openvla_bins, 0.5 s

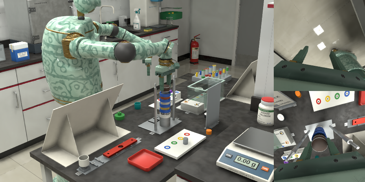R 147 -21 1666, 2 94 35, -67 28 -69, 47. L 89 -142 2452, 3 94 35, -3 35 -94, 73. Base. Camera 794, -3 -94 -35

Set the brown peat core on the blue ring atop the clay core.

128 141 133 127 129 128 78 128 128 128 128 128 128 169 128 128 128
